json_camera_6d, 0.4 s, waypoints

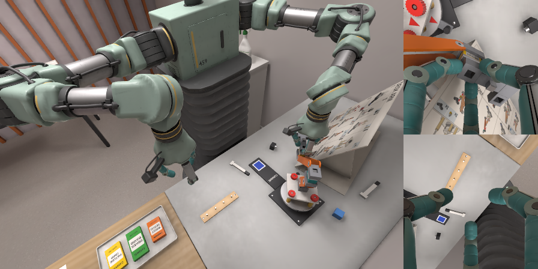R -47 98 485, 14 68 72, -56 -55 63, 50, tips 0 -33 146, 29 16 146, -29 17 146. L 374 44 663, 16 67 73, -68 -46 57, 24, tips 0 20 146, 17 -10 146, -17 -9 146. Base. Camera 725, -14 -68 -72
{"right": {"position": [-0.047, 0.098, 0.485], "rotation": [-0.817, 0.490, -0.303, -0.559, -0.545, 0.625], "gripper": 0.050, "thumb": [0.000, -0.033, 0.146], "index": [0.029, 0.016, 0.146], "middle": [-0.029, 0.017, 0.146]}, "left": {"position": [0.374, 0.044, 0.663], "rotation": [-0.718, 0.584, -0.379, -0.678, -0.464, 0.570], "gripper": 0.024, "thumb": [0.000, 0.020, 0.146], "index": [0.017, -0.010, 0.146], "middle": [-0.017, -0.009, 0.146]}, "base": [0.000, 0.000, 0.000]}

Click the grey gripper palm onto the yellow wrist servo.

{"right": {"position": [-0.047, 0.098, 0.485], "rotation": [-0.817, 0.490, -0.304, -0.559, -0.545, 0.625], "gripper": 0.050, "thumb": [0.000, -0.033, 0.146], "index": [0.029, 0.016, 0.146], "middle": [-0.028, 0.016, 0.146]}, "left": {"position": [0.375, 0.050, 0.669], "rotation": [-0.718, 0.584, -0.378, -0.677, -0.464, 0.571], "gripper": 0.008, "thumb": [-0.001, 0.005, 0.139], "index": [0.003, -0.001, 0.138], "middle": [0.001, 0.005, 0.135]}, "base": [0.000, 0.000, 0.000]}
